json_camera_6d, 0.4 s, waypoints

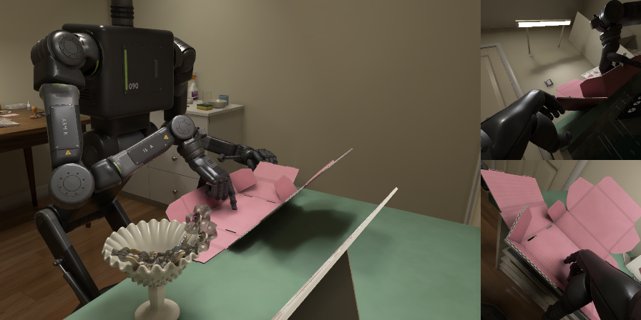R -71 118 1040, -5 95 30, 93 16 -32, 73, tips 16 -12 123, 13 107 123, 6 44 75, -10 40 66, -21 39 60. L 75 50 1248, 28 73 -63, -20 68 70, 36, tips 15 -21 124, 21 -72 125, 4 -72 125, -12 -73 122, -28 -75 109. Base. Camera 1209, 3 -96 -29
{"right": {"position": [-0.071, 0.118, 1.040], "rotation": [0.355, -0.263, 0.897, 0.933, 0.155, -0.324], "gripper": 0.073, "thumb": [0.016, -0.012, 0.123], "index": [0.013, 0.107, 0.123], "middle": [0.006, 0.044, 0.075], "ring": [-0.010, 0.040, 0.066], "little": [-0.021, 0.039, 0.060]}, "left": {"position": [0.075, 0.050, 1.248], "rotation": [-0.939, 0.075, -0.335, -0.196, 0.684, 0.703], "gripper": 0.036, "thumb": [0.015, -0.021, 0.124], "index": [0.021, -0.072, 0.125], "middle": [0.004, -0.072, 0.125], "ring": [-0.012, -0.073, 0.122], "little": [-0.028, -0.075, 0.109]}, "base": [0.000, 0.000, 0.000]}

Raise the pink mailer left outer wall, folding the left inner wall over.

{"right": {"position": [-0.073, 0.133, 1.021], "rotation": [-0.010, -0.285, 0.958, 0.998, 0.063, 0.029], "gripper": 0.072, "thumb": [0.014, -0.012, 0.123], "index": [0.016, 0.105, 0.124], "middle": [0.006, 0.044, 0.075], "ring": [-0.010, 0.040, 0.067], "little": [-0.021, 0.038, 0.061]}, "left": {"position": [0.076, 0.050, 1.245], "rotation": [-0.935, 0.078, -0.347, -0.202, 0.686, 0.699], "gripper": 0.036, "thumb": [0.015, -0.021, 0.124], "index": [0.022, -0.072, 0.125], "middle": [0.004, -0.072, 0.125], "ring": [-0.012, -0.073, 0.122], "little": [-0.028, -0.075, 0.109]}, "base": [0.000, 0.000, 0.000]}
